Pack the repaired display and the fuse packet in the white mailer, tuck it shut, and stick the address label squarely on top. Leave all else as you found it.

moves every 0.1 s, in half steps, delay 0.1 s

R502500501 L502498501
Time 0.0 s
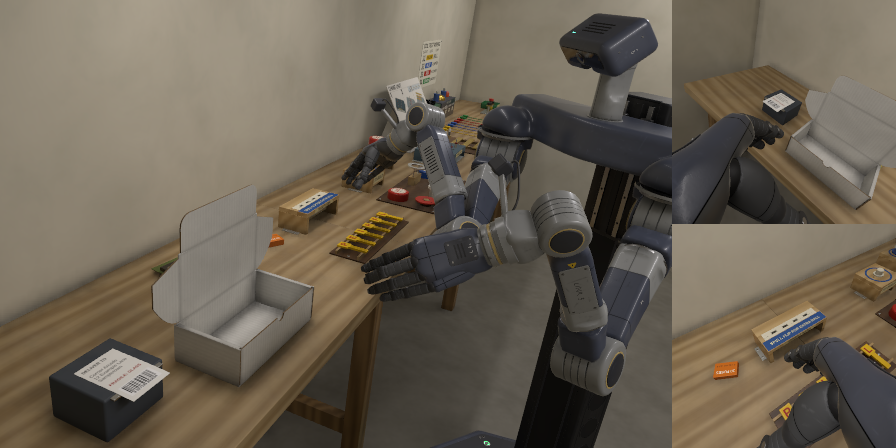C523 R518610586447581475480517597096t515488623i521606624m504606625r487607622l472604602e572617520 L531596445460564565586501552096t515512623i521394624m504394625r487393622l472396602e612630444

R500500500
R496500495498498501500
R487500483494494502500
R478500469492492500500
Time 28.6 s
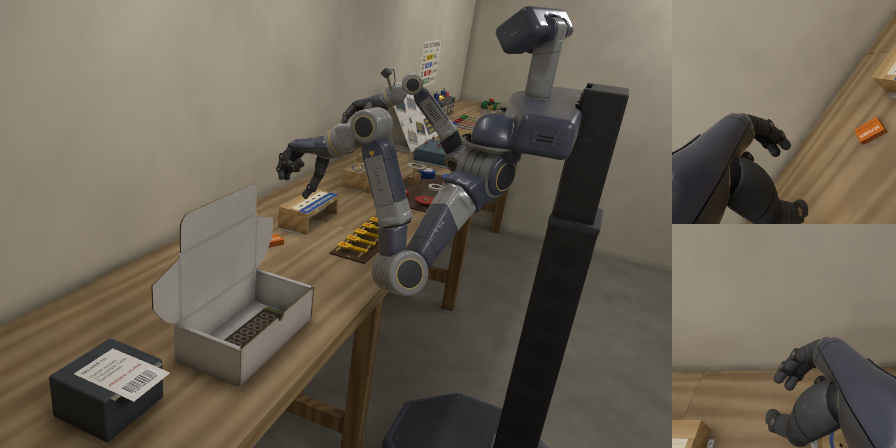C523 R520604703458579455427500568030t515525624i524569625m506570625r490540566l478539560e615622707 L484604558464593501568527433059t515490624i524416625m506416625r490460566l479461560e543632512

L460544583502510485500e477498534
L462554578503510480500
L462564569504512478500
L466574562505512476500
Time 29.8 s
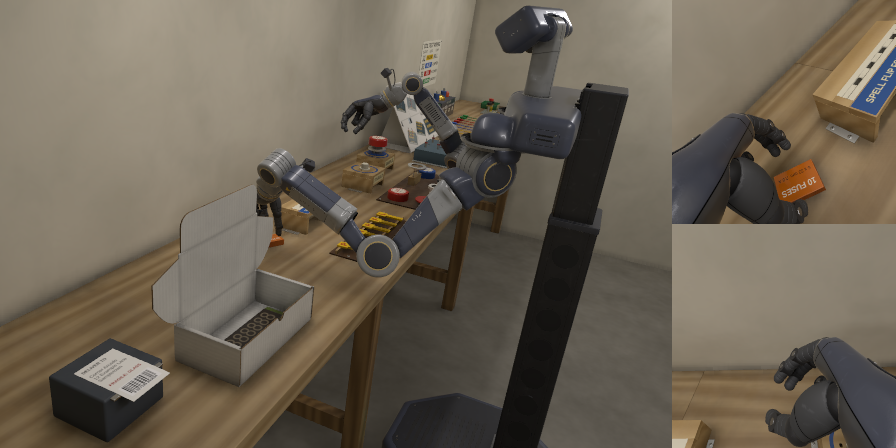C523 R520604703458579455427500568030t515525624i524569625m506570625r490540566l478539560e615622707 L469647593520597515559501419059t515490624i524416625m506416625r490460566l479461560e534634533

hold
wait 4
L501498498
hold
L501498498
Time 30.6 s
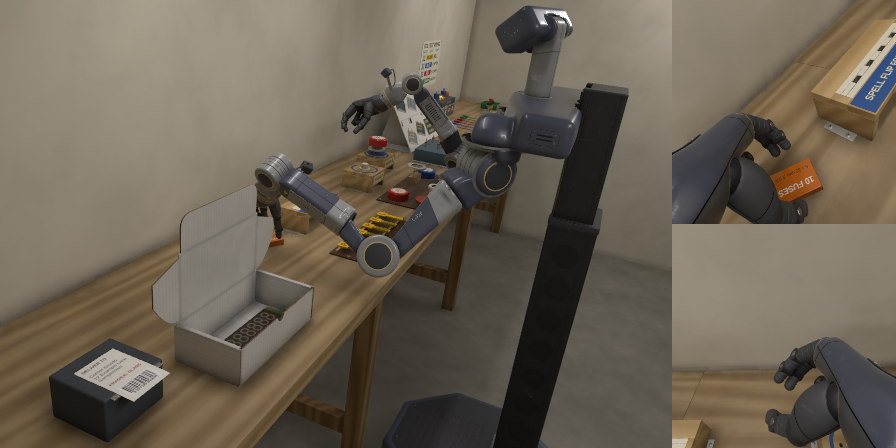C523 R520604703458579455427500568030t515525624i524569625m506570625r490540566l478539560e615622707 L469648593521597516559501419059t515490624i524416625m506416625r490460566l479461560e534634533

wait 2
L501504498t500498500i500501500
L501510498500502500500t500493500i500503500m500503500r500500499l500500499
L502516499t500498500i500501500m500500501r499500500l500501500
L502518499500502500500t500494500i500503500m500503500r500500499l500500499
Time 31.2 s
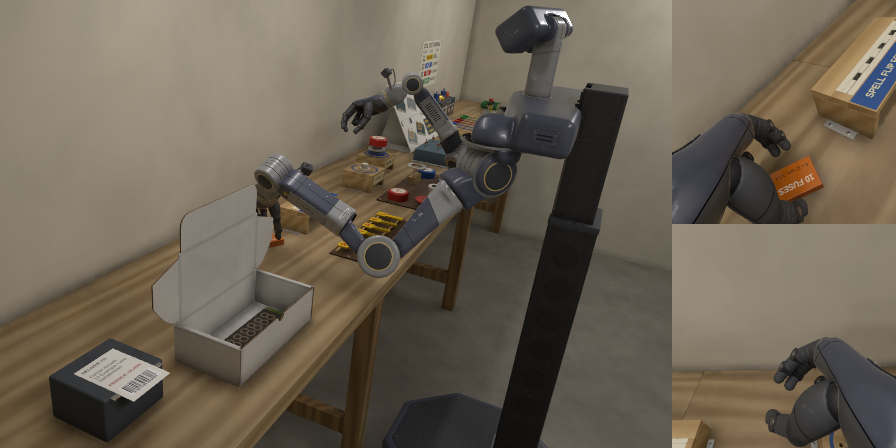C523 R520604703458579455427500568030t515525624i524569625m506570625r490540566l478539560e615622707 L469649593521597515558500419057t515488624i524417625m506417625r490460566l479461559e534635533

L502520499500502500500t500501500m500502500r500500501l500500501
L500518500t500496500r501500500l500499500
L502512499t500502500r500500501l500500501
L502506499
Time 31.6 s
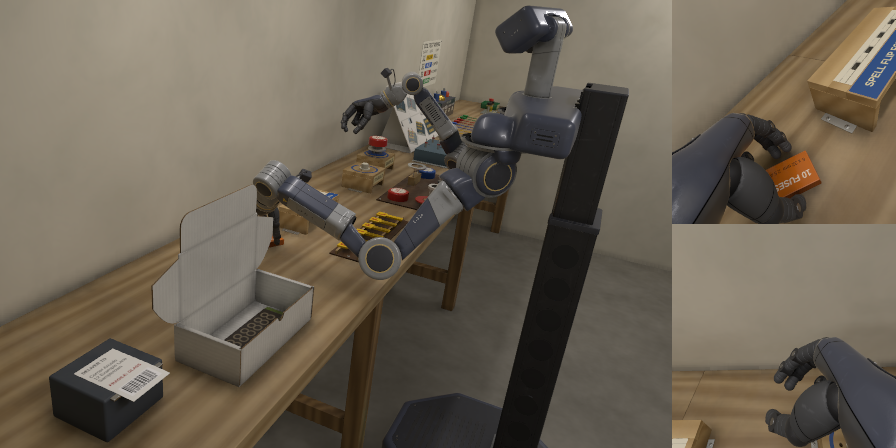C523 R520604703458579455427500568030t515525624i524569625m506570625r490540566l478539560e615622707 L469654593521597515557500418051t515485624i524420625m506419625r490460566l479461559e535636533

L502502499
L502500499
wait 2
Lt500495500i500505500m500505500
hold
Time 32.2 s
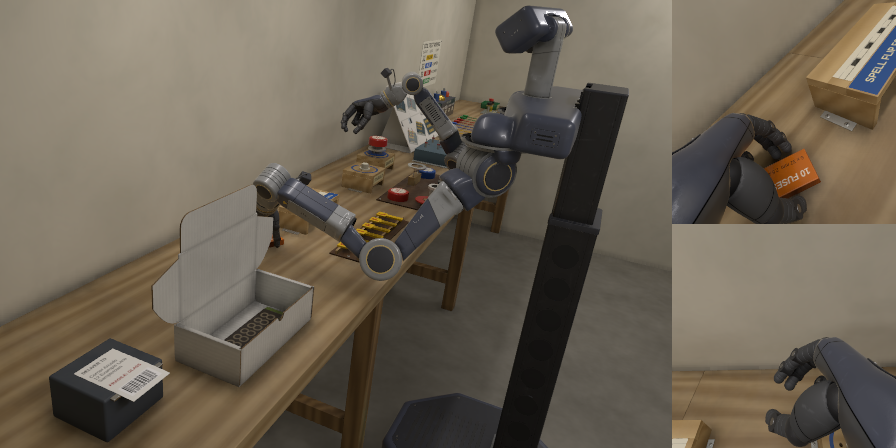C523 R520604703458579455427500568030t515525624i524569625m506570625r490540566l478539560e615622707 L469655593521597515557500418052t515487624i524420625m506419625r490460566l478461560e536636534

Li500505500
Lt500496500i500505500m500505500
Lt500496500i500505500
Li500505500m500504500
